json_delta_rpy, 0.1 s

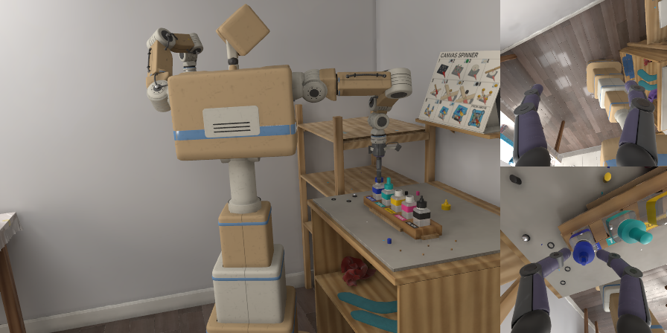R 223 -528 134, -1 0 -100, -99 14 1, 40, tips 0 -29 146, 0 28 146. L 455 280 450, 0 0 -100, 0 -100 0, 126, tips 0 75 146, 0 -74 147. Base. Camera -1634 -292 679, 96 15 -24, 14 -99 -8

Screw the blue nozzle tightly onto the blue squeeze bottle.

{"right": {"position": {"x": 0.0, "y": 0.8, "z": 0.0}, "rotation": {"roll": 0.2, "pitch": -0.4, "yaw": 11.7}}}
